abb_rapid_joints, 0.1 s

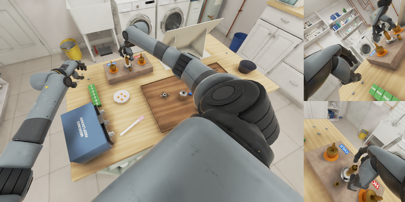R joints 46 44 -28 57 63 -59 3, 731 -361 111, -8 16 -98, 99 11 -6, 22, tips 17 20 108, 26 73 109, 6 44 75, -13 40 66. L joints 51 14 -42 65 48 -29 -5, 744 -79 148, 33 -33 -89, -62 63 -47, 32, tips 17 -23 124, 26 -71 125, 6 -71 124, -15 -71 121. Torso joints 772. Base. Head -40 57. Camera 104 -46 633, 42 -36 -83, -65 -76 0
T_ROB_R: MoveAbsJ [46.1,43.7,-28.2,57.4,63.2,-58.5,2.9], vmax, fine, tool0;
T_ROB_R: g_MoveTo 21.9;
T_ROB_R: Set_thumb [16.9,19.7,108.0];
T_ROB_R: Set_index [26.3,72.7,109.3];
T_ROB_R: Set_middle [5.6,43.5,74.7];
T_ROB_R: Set_ring [-13.1,40.4,66.4];
T_ROB_L: MoveAbsJ [50.7,14.3,-42.5,64.8,48.3,-29.3,-4.8], vmax, fine, tool0;
T_ROB_L: g_MoveTo 31.6;
T_ROB_L: Set_thumb [17.1,-22.7,123.8];
T_ROB_L: Set_index [25.7,-70.8,124.7];
T_ROB_L: Set_middle [5.6,-70.7,124.4];
T_ROB_L: Set_ring [-14.7,-71.1,121.1];
Set_torso [771.5];
Set_base [0.0,0.0,0.0];
Set_head [-40.3,56.6];

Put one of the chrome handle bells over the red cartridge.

T_ROB_R: MoveAbsJ [47.4,46.3,-28.6,60.5,64.6,-61.4,5.0], vmax, fine, tool0;
T_ROB_R: g_MoveTo 22.1;
T_ROB_R: Set_thumb [17.0,19.2,108.0];
T_ROB_R: Set_index [26.4,72.6,109.4];
T_ROB_R: Set_middle [5.6,44.0,74.1];
T_ROB_R: Set_ring [-13.3,40.5,66.3];
T_ROB_L: MoveAbsJ [50.8,14.2,-42.5,64.5,48.5,-29.1,-5.0], vmax, fine, tool0;
T_ROB_L: g_MoveTo 31.7;
T_ROB_L: Set_thumb [17.2,-22.4,123.9];
T_ROB_L: Set_index [25.5,-70.9,124.7];
T_ROB_L: Set_middle [5.6,-70.1,124.6];
T_ROB_L: Set_ring [-15.1,-71.0,121.2];
